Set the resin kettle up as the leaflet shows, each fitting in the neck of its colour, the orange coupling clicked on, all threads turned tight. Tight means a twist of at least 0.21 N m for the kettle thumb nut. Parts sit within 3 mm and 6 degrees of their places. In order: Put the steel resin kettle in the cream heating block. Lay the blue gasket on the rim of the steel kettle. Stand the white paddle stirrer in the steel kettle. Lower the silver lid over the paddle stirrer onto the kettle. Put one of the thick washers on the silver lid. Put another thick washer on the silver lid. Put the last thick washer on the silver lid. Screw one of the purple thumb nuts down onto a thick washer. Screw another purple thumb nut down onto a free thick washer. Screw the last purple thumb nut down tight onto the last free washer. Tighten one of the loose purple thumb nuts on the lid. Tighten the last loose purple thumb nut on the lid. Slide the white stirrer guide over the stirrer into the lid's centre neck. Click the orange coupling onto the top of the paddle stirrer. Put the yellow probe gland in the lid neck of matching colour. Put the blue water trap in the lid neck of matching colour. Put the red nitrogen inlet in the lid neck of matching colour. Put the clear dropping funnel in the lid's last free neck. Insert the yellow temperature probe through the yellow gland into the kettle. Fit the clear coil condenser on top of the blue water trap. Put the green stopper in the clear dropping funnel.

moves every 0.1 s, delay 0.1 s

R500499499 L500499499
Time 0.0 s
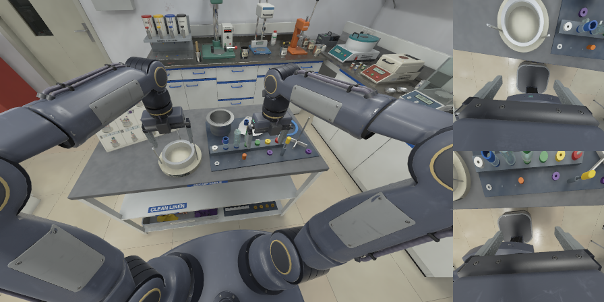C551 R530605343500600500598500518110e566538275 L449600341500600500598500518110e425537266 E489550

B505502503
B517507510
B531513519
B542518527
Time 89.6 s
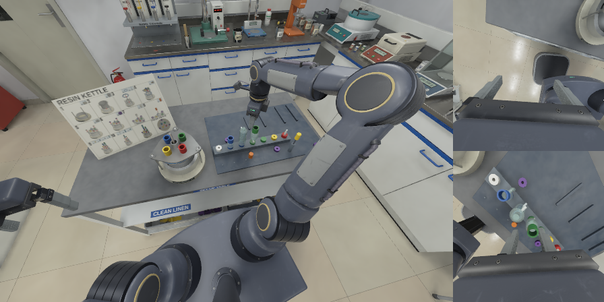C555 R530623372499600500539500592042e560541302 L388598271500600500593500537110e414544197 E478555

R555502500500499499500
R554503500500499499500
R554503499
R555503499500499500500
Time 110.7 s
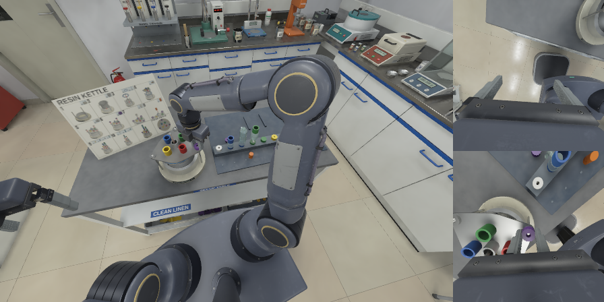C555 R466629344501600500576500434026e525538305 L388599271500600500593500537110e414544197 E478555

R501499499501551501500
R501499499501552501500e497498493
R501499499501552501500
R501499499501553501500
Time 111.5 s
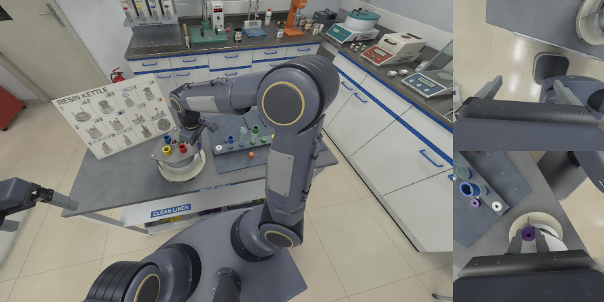C555 R466629344500600500462500408026e521536300 L388598271500600500593500537110e414544198 E478555

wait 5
R501499501501500501510
hold
hold
hold
R501499499
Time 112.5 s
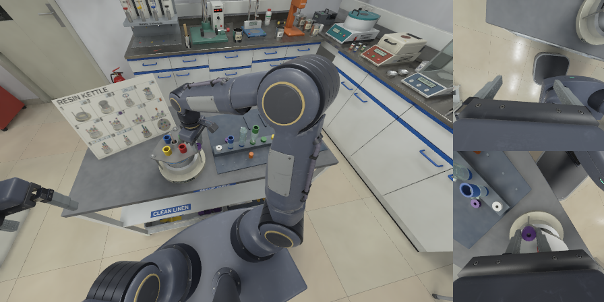C555 R466629344500600501462501408036e521536300 L388598271500600500593500537110e414544198 E478555

hold
R501499499500488500500
R501500499500467500500
R501500500500454500500
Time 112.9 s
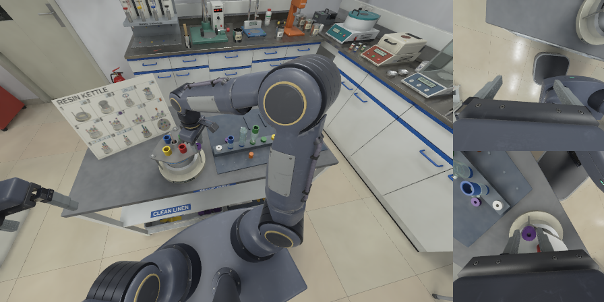C555 R466629344500600501475501403036e522537301 L388598271500600500593500537110e414544198 E478555

R501499499500449500500
R501499499501447500500
R501499499501447499500
R501499499500448499500
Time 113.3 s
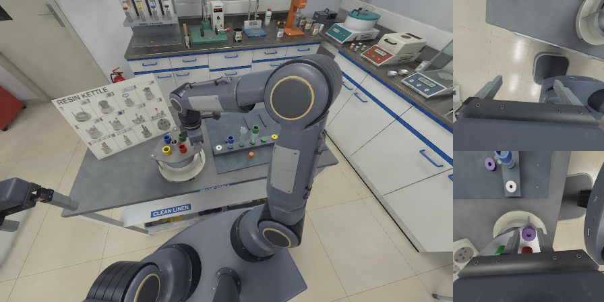C555 R466629344500600501549501413036e525538304 L388598271500600500593500537110e414544197 E478555

R501500500500447500500
R501500500500447500500
R501499499500448499500
R501499499500448499500
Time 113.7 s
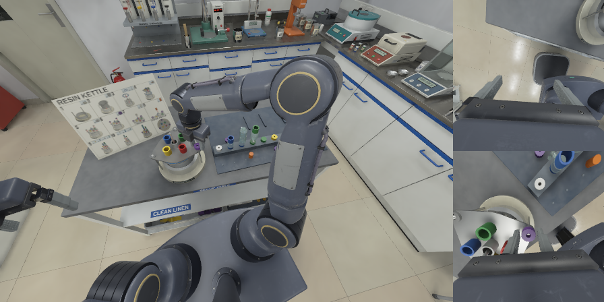C555 R466629344500600501596501473036e528539307 L388598271500600500593500537110e414544197 E478555

R501500499500447500500
R501500499500447500500
R501499499500447500500
R501499500500447500500
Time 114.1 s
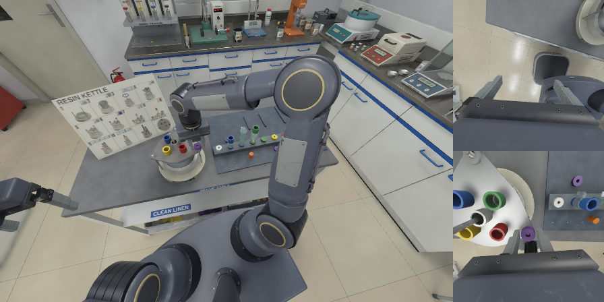C555 R466629344500600501587500549036e531540311 L388598271500600500593500537110e414544197 E478555

R501499500501447500500
R501500499501447499500
R501500499500448499500e507506511
R501499499500448500500
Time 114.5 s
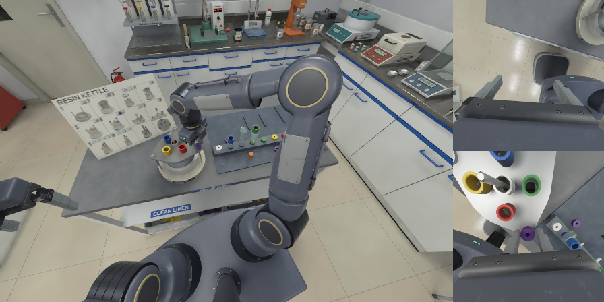C555 R466629344500600501527499596036e533543315 L388598271500600500593500537110e414544197 E478555

R501499499500448500500
R501500499501447499500
R501500499501447499500
R501499499500447500500
